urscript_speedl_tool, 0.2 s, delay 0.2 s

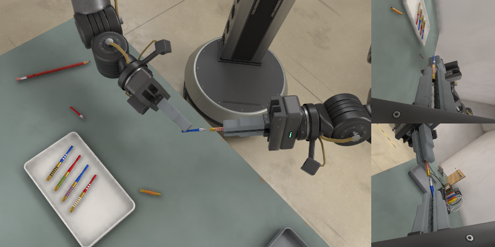R 57 511 235, 73 4 -69, -24 -92 -31, 3. L 141 495 224, -97 25 -2, -25 -95 21, 6. Camera 636, 10 90 42, 99 -11 0

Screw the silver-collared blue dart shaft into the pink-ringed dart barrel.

speedl(in_tool([0.000, 0.000, 0.000, 0.00, 0.00, 0.00]), a=5) # right
rq_move(255) # right
speedl(in_tool([0.000, 0.000, 0.000, 0.00, 0.00, 0.00]), a=5) # left
rq_move(255) # left
